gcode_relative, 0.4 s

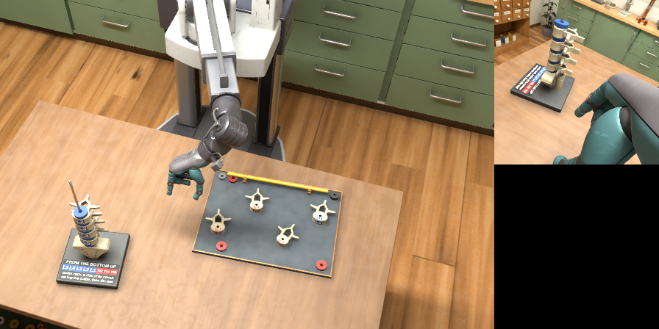R 698 156 202, 36 4 -93, 13 -99 1, 33, tips 15 12 122, 15 83 123, 7 36 87, -9 31 78, -19 33 70. Base. Camera 1570 564 1615, -58 -15 -80, -29 96 3

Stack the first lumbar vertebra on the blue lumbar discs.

G91 G1 X-37.6 Y86.5 Z-25.1 A-0.2 B-0.8 C-3.3 S32.9
